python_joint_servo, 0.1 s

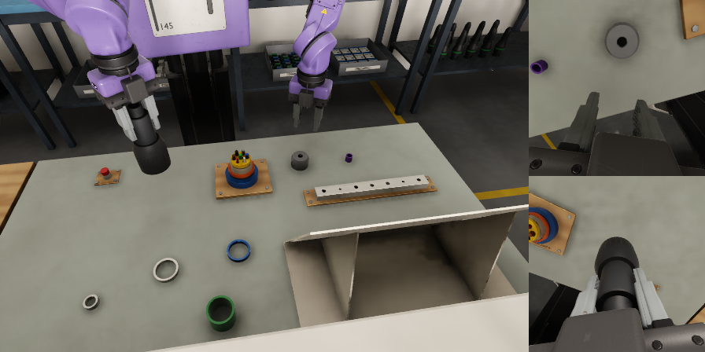R joints 130 28 54 94 -29 -90 47, 516 -126 232, 0 0 -100, 50 -86 0, 39. L joints 147 32 12 125 -47 -47 22, 410 254 92, 0 0 -100, -57 -82 0, 42. Torso joints 736. Base. Camera 1044 -5 601, -67 15 -72, 23 97 -2
right.servo_j([2.264, 0.492, 0.941, 1.643, -0.509, -1.571, 0.813])
right.gripper.move(0.039)
left.servo_j([2.573, 0.565, 0.215, 2.181, -0.814, -0.825, 0.384])
left.gripper.move(0.042)
torso.move(0.736)
base.move(0.000, 0.000, 0.000)

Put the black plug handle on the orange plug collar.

right.servo_j([2.256, 0.411, 1.046, 1.577, -0.437, -1.673, 0.718])
right.gripper.move(0.001)
left.servo_j([2.573, 0.565, 0.217, 2.180, -0.812, -0.826, 0.384])
